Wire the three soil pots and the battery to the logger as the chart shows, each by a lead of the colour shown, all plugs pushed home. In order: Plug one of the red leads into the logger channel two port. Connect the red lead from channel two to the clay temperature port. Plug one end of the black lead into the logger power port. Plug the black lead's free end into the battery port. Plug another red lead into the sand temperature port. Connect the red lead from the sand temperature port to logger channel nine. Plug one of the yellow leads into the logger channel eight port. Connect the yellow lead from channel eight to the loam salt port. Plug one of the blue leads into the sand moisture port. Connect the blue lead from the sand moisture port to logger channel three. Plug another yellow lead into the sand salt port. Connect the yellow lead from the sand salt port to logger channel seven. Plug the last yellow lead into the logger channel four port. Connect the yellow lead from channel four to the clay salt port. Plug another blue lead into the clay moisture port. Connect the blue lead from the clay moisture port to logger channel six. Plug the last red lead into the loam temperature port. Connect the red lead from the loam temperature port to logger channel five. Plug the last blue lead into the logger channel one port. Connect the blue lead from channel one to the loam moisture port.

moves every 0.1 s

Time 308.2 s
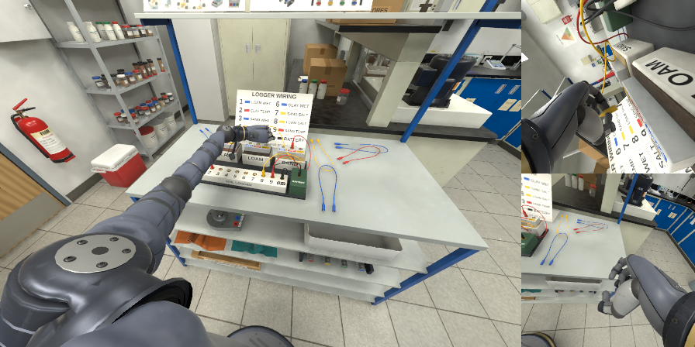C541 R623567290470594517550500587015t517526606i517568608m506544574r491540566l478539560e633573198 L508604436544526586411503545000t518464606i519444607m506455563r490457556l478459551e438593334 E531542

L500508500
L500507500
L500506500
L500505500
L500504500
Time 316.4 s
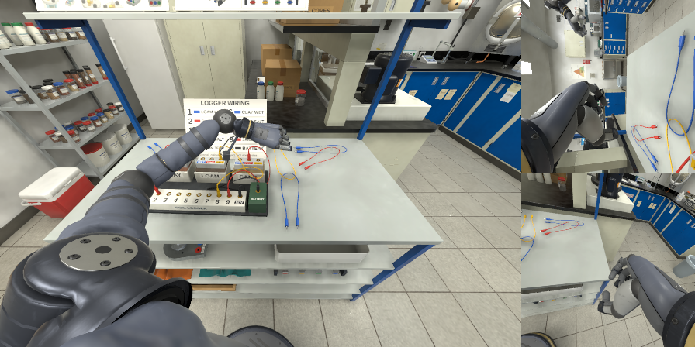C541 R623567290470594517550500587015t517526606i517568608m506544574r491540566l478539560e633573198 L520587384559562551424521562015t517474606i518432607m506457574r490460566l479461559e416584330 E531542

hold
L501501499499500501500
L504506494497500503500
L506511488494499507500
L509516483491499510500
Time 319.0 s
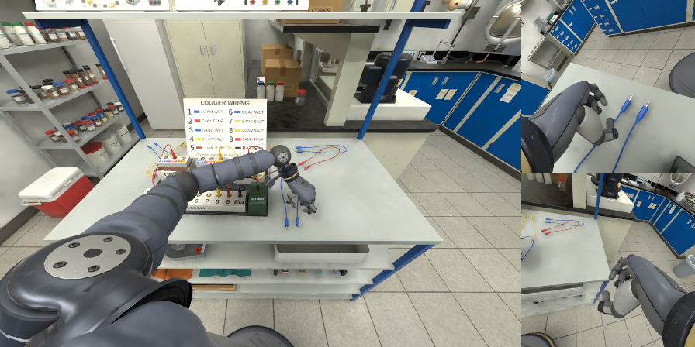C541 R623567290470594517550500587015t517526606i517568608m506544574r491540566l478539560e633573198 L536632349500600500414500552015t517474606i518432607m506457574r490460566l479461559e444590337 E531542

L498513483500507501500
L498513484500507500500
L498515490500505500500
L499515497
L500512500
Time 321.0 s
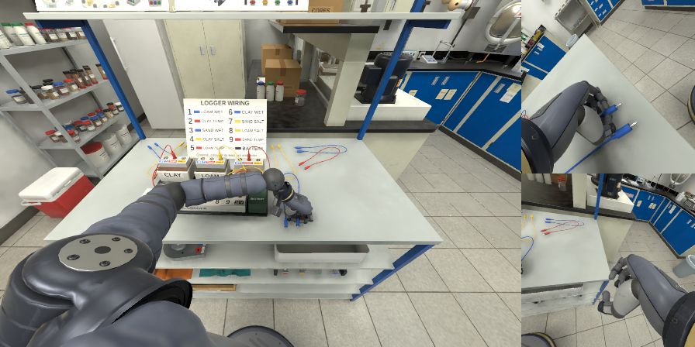C541 R623567290470594517550500587015t517526606i517568608m506544574r491540566l478539560e633573198 L535643343500600500401500512000t517466606i520444607m506457572r490460564l479461557e434596332 E531542

Lt501491496i501508497m500500497r500500497l501499497
Lm500500497r500500497l501499497
Lm500500497
Li501508496m500500497r500500497l500500498
hold
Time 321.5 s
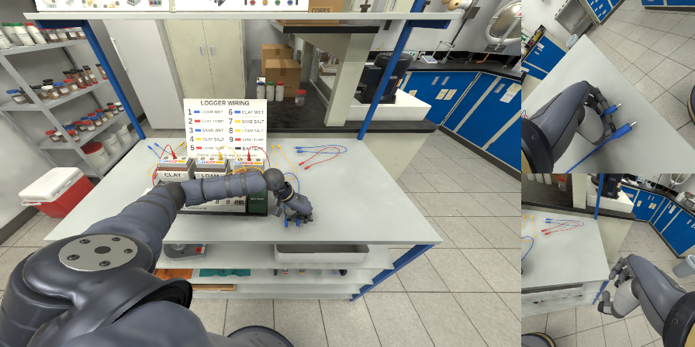C541 R623567290471594517550500587015t517526606i517568608m506544574r491540566l478539560e633573198 L535643343500600500401500512000t517465606i519444607m506456567r490460559l479460554e434596332 E531542

Lm500500497r500499497l500500498
Lt502489494i502510494m500500497l500499498
L500496500t502483491i503515491m500499498l500499499
L499491501t503483490i504516490m500499498r499499499
L500484502501500500500t503482490i504517490m500499499l500499499
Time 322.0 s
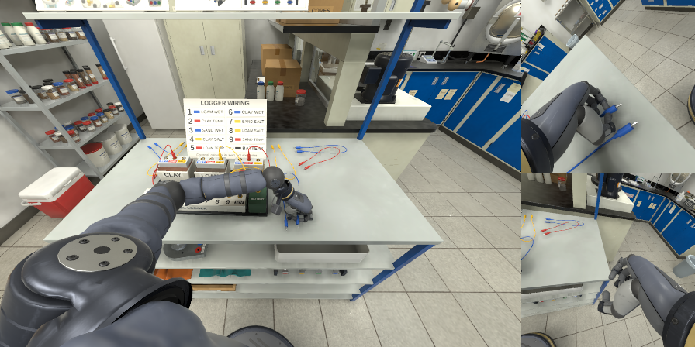C541 R623567290470594517550500587015t517526606i517568608m506544574r491540566l478539560e633573198 L535641343500600500401500512000t517464605i519444607m507456563r490459557l479459552e434595332 E531542

L500478503502500500500i504517489r499499499
L500471507504500499500r500499499
L500466511506501499500
L500461515509501499500
L500456519511500498500
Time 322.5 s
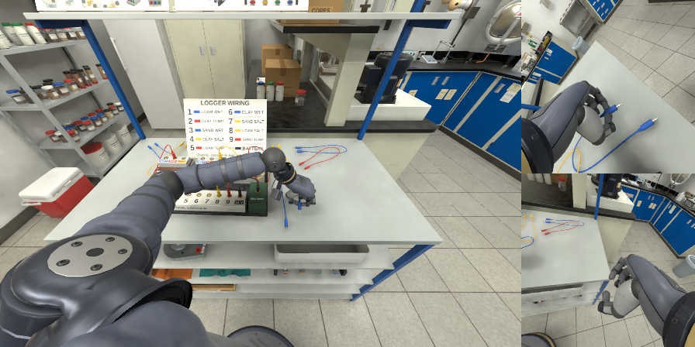C541 R623567290470594517550500587015t517526606i517568608m506544574r491540566l478539560e633573198 L535622350502599512401500512000t517465606i519445608m507455563r490458556l478459551e434588335 E531542

L500455521511500498500
L500455521512500499500
L500455521513500499500
L500455521514500498500
L500456522515500498500
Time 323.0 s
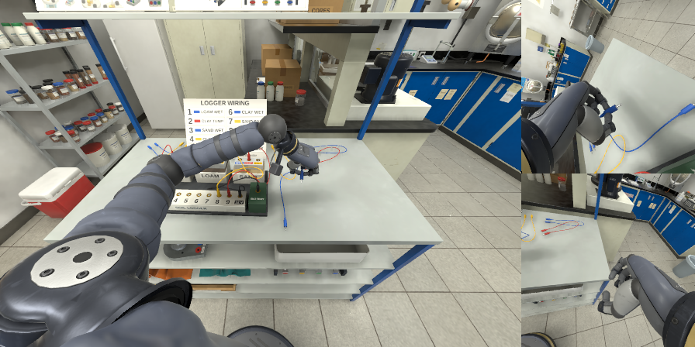C541 R623567290470594517550500587015t517526606i517568608m506544574r491540566l478539560e633573198 L535597363505593536401500512000t517465606i519445608m507455563r490458556l478459551e435578340 E531542

L500456522516499498500e504478507
L501456521516499498500
L500458521517499498500
L500459521517498498500
L500460521517497499500
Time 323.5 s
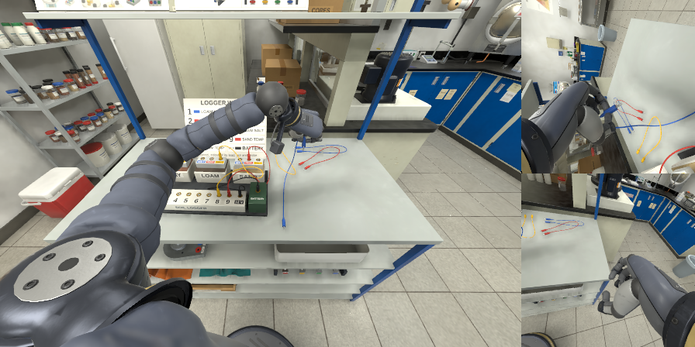C541 R623567290470594517550500587015t517526606i517568608m506544574r491540566l478539560e633573198 L535575375506579561401500510000t517465606i519445608m507455563r490458556l478459551e437568343 E531542

L501459522517497499500
L501458522516498498500
L501457523513498499500
L500457524511498499500
L500457524509498499500
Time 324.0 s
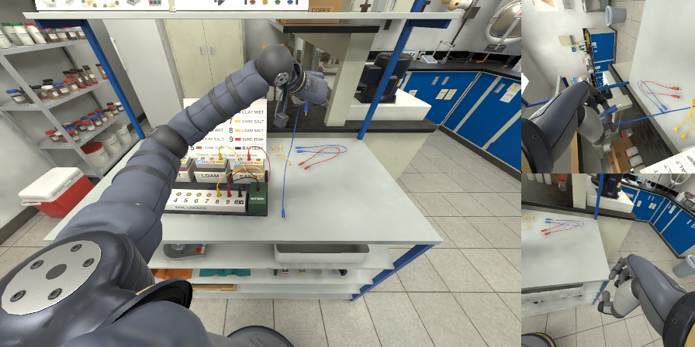C541 R623567290471594517550500587015t517526606i517568608m506544574r491540566l478539560e633573198 L535550388504560580400499505000t517464606i519445608m507455563r490458556l478459551e442559345 E531542

L500457525507498499500
L501456525506499499500
L501456526505499500500
L501457526503499500500
L501459521502500499500e515474498
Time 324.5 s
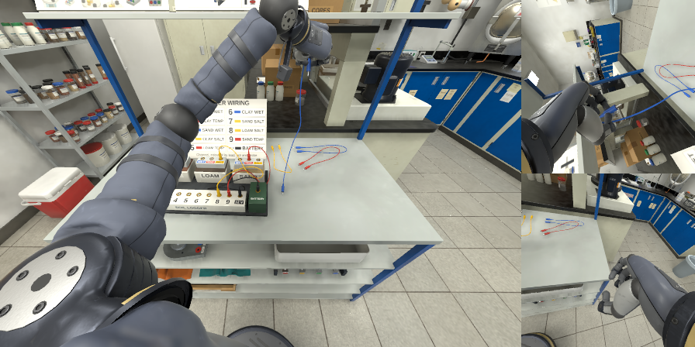C541 R623567290471594517550500587015t517526606i517568608m506544574r491540566l478539560e633573198 L535524404502552586400500503000t517464606i519445608m507455563r490458556l478459551e451547346 E531542

L504468504502500499500
L506480485502501500500
L510490467
L512497455501502500500
L513500450
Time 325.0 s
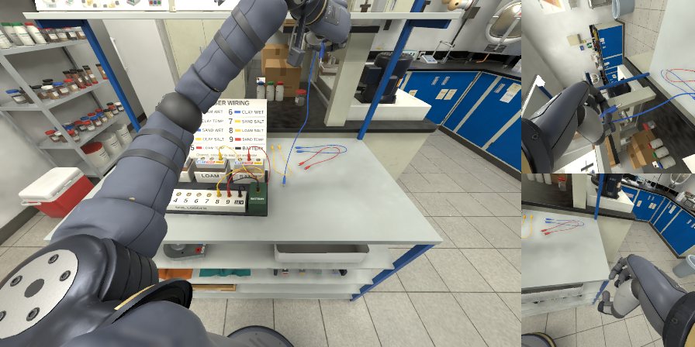C541 R623567290470594517550500587015t517526606i517568608m506544574r491540566l478539560e633573198 L541516390504549587400500505000t517464606i519445608m507455563r490458556l478459551e455540345 E531542

L513500451500502500500
L514500451
L513500451499502500500
L513500451499503500500
L513500451
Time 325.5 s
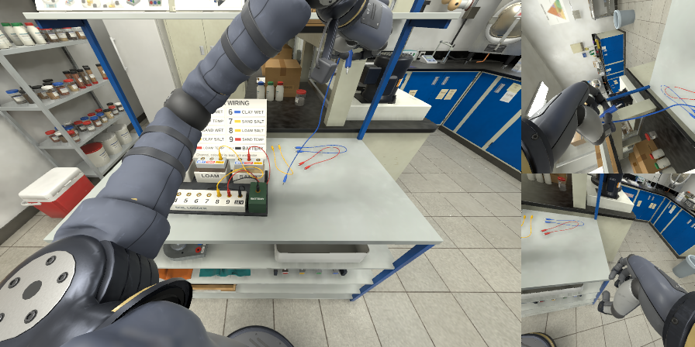C541 R623567290470594517550500587015t517526606i517568608m506544574r491540566l478539560e633573198 L549516363508550586400500510000t517464606i519445608m507455563r490458556l478459551e461538344 E531542

L510502455500502500500
L506506464e509492497
L496513485500499500500
L487517504499498500500
L487515510t503483491i504517488r500499500
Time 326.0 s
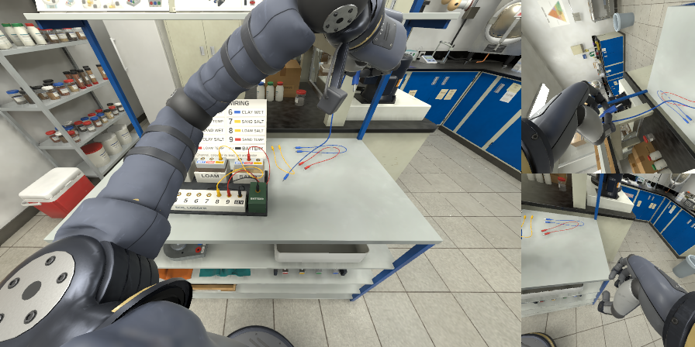C541 R623567290470594517550500587015t517526606i517568608m506544574r491540566l478539560e633573198 L548522352508550586400500509000t517464606i519445608m507455563r490458556l478459551e462538344 E531542

L492509507499499500500
L497504502
hold
hold
hold
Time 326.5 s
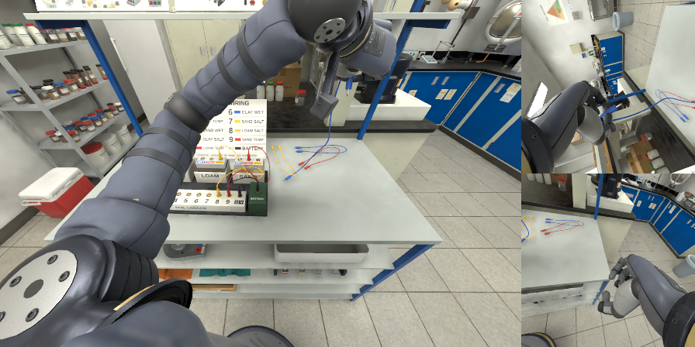C541 R623567290470594517550500587015t517526606i517568608m506544574r491540566l478539560e633573198 L546524353507550586400500508000t517465606i519445608m507455563r490457556l478459551e460540345 E531542

hold
hold
hold
B500500502
B500500513
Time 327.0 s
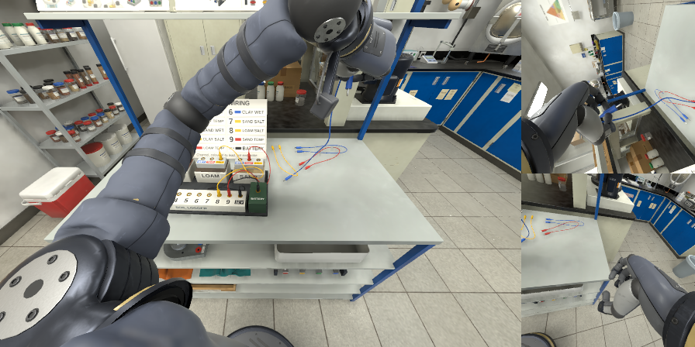C541 R623567290470594517550500587015t517526606i517568608m506544574r491540566l478539560e633573198 L546523353507550586400500508000t517465606i519445608m507455563r490457556l478459551e460540345 E531542

B500500530
R498500502 L497500502 B500500545
L496500503500500500500 B500500551
R498499502 B500500545
B500500529
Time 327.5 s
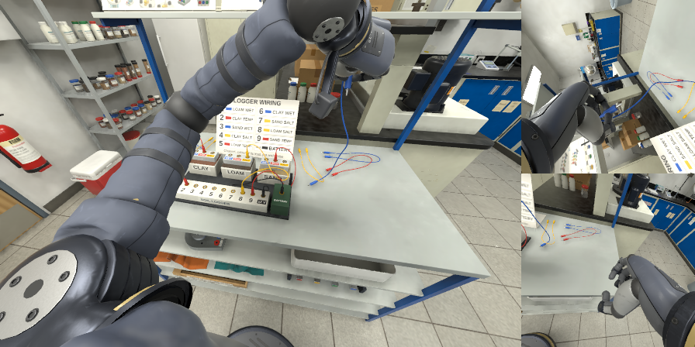C541 R623567290471594517550500587015t517526606i517568608m506544574r491540566l478539560e633573198 L546524354507550586400500508000t517465606i519445608m507455563r490457556l478459551e460539344 E531542

L503499497 B500500511
R503500496
hold
L500500500
R498500501
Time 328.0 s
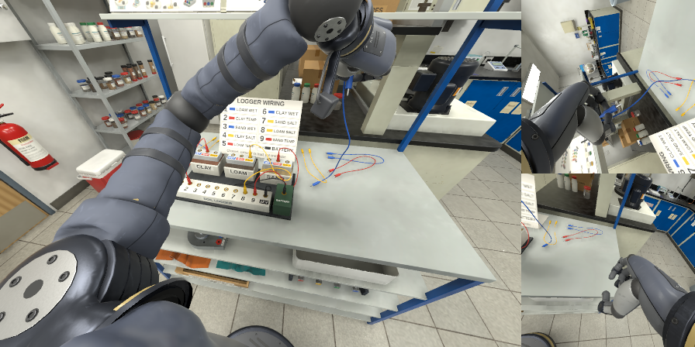C541 R623567290470594517550500587015t517526606i517568608m506544574r491540566l478539560e633573198 L546523353507550586400500508000t517465606i519445608m507455563r490457556l478459551e460539345 E531542

hold
hold
hold
L495509507500503500500
L488520517500506500500
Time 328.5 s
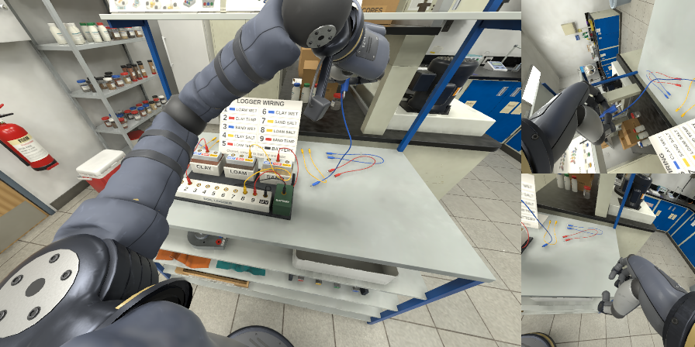C541 R623567290470594518550500587015t517526606i517568608m506544574r491540566l478539560e632573199 L545526356510550586401500511000t517465606i519445608m507455563r490457556l478459551e457541346 E531542

L482529526500508500500
L479535530501510499500
L479538531501512499500
L479538530501513500500
L480538529501514500500
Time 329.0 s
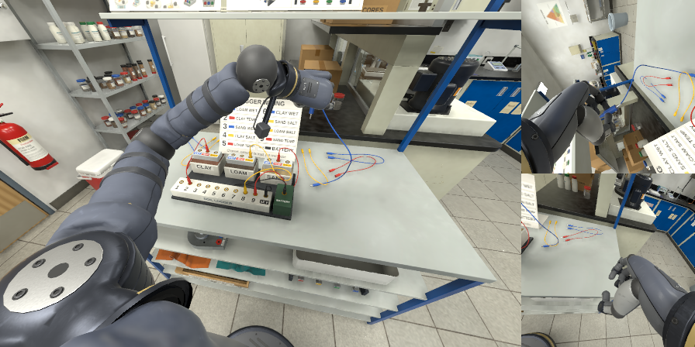C541 R623567290470594517550500587015t517526606i517568608m506544574r491540566l478539560e633573198 L535546371528549583405500532000t517465606i519445608m507455563r490457556l478459551e434560343 E531542

L480539529500515500500
L480539530500515500500
L480539531501515499500
L480539530501514499500
L481540529501512500500t503483492i504517487
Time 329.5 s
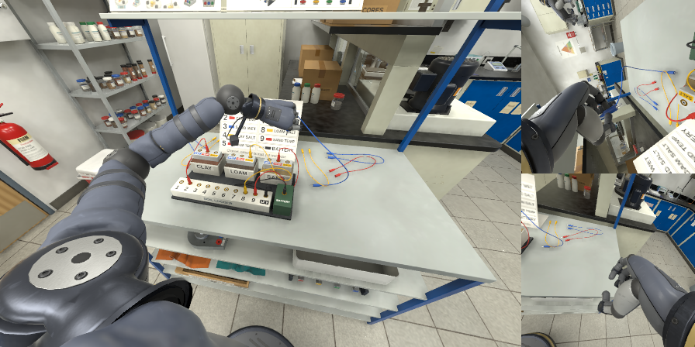C541 R623567290470594517550500587015t517526606i517568608m506544574r491540566l478539560e633573198 L524568388550548572418500557000t517465606i519445608m507455563r490457556l478459551e417570335 E531542

L482540528501509500500
L483541527501507500500
L483541527501505500500
L484540526500503500500e504513498
L486534522500502501500
